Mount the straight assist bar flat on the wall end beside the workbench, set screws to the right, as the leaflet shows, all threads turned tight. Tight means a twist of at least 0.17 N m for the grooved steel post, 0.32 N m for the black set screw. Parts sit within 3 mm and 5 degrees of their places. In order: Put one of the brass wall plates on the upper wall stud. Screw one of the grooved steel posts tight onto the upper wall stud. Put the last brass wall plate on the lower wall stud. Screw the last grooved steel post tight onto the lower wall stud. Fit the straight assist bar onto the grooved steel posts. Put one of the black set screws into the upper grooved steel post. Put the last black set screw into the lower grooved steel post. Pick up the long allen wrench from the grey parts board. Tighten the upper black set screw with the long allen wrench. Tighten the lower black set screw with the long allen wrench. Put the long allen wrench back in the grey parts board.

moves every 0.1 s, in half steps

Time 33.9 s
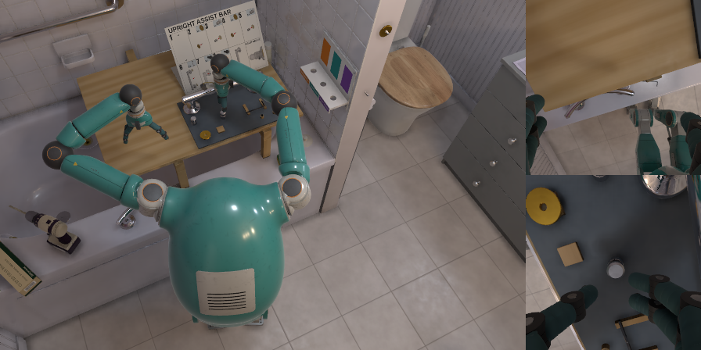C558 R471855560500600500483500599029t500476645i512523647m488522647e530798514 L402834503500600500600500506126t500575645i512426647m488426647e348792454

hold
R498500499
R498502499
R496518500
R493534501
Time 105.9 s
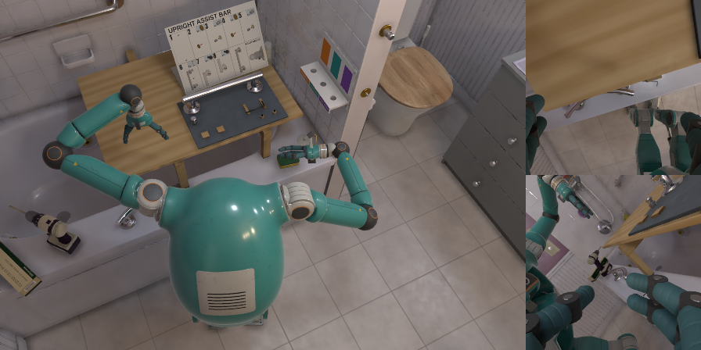C558 R532867507400508497503567574030t500473644i512520646m488521646e606867440 L402834503500600500600500506126t500575645i512426647m488426647e348792454

R380448521515464500500t500501501i500503501m500503501
R382442518519466497500t500500501e454494630
R382440511521466496500
R382440507522466494500
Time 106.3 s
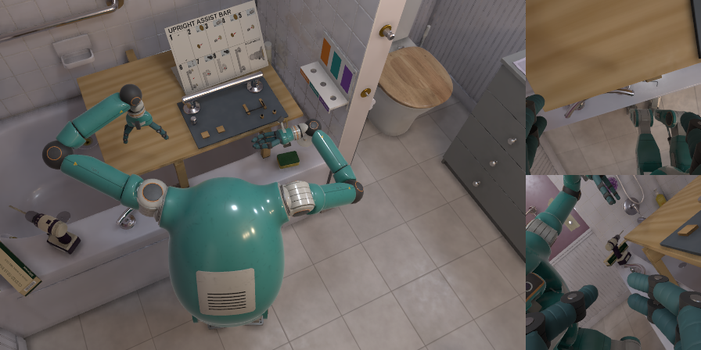C558 R506856511405510471482558580028t500476645i512521646m488521646e596867469 L402834503500600500600500506126t500575645i512426647m488426647e348792454

R379440499520468489500
R377442494521468485500
R376448489519468482500
R374456484519468475500
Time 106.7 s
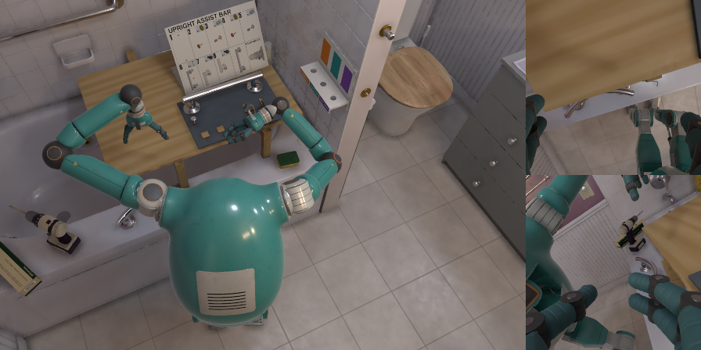C558 R477843509419526448464548580030t500476646i512522646m488522647e575859496 L402834503500600500600500506126t500575645i512426647m488426647e348792454

R371470483518472467500
R368484484520476458500
R372506496520484448500
R377530514520494437500
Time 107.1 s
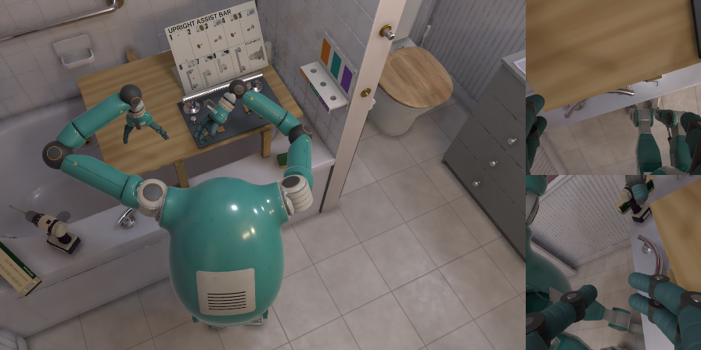C558 R453840506440551439461548579030t500476646i512522646m488522647e544839514 L402834503500600500600500506126t500575645i512426647m488426647e348792454

R399548540522508433500
R427556565525522435500
R461548592531534437500
R488534612536540441500
